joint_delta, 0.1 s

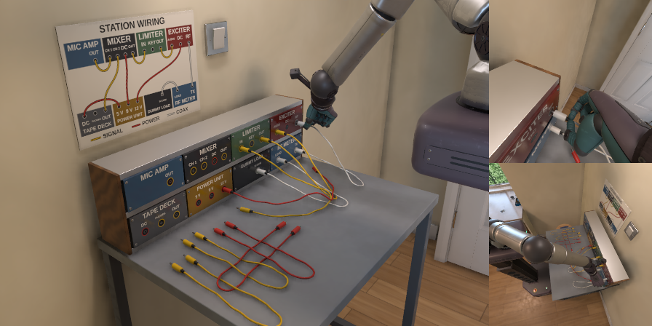R joints 42 74 26 79 59 -37 -18, 637 -322 125, 45 4 -89, 8 -100 0, 0, tips 17 39 106, 19 53 108, 7 45 62, -10 43 55, -22 42 50. Torso joints 850. Base. Camera -76 785 594, 61 -68 -41, -76 -65 -3

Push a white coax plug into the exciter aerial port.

R494503501488513501488500t504522485i505480484m500500500r500500500l500500500 B500500500
